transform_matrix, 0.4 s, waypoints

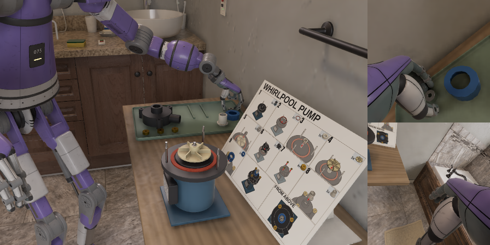R 391 -345 222, 0 0 -100, 100 0 0, 96, tips 15 -12 123, 21 106 124, 4 106 125, -13 107 122. L 414 616 19, 0 0 -100, -77 -64 0, 34, tips 15 -22 124, 24 -71 125, 7 -71 125, -10 -40 67. Base. Camera 921 -576 596, -47 76 -45, 85 53 1
right matrix: 0.000 1.000 0.000 0.391 1.000 0.000 0.000 -0.345 0.000 0.000 -1.000 0.222; gripper: 0.096; thumb: 0.015 -0.012 0.123; index: 0.021 0.106 0.124; middle: 0.004 0.106 0.125; ring: -0.013 0.107 0.122
left matrix: 0.642 -0.766 0.002 0.414 -0.766 -0.642 0.000 0.616 0.001 -0.002 -1.000 0.019; gripper: 0.034; thumb: 0.015 -0.022 0.124; index: 0.024 -0.071 0.125; middle: 0.007 -0.071 0.125; ring: -0.010 -0.040 0.067
base: 0.000 0.000 0.000

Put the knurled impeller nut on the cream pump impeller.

right matrix: 0.000 1.000 0.000 0.391 1.000 0.000 0.000 -0.344 0.000 0.000 -1.000 0.222
left matrix: 0.643 -0.766 0.001 0.415 -0.766 -0.643 0.000 0.616 0.001 -0.001 -1.000 0.018; gripper: 0.022; thumb: 0.015 -0.029 0.123; index: 0.024 -0.068 0.124; middle: 0.006 -0.067 0.124; ring: -0.010 -0.040 0.066
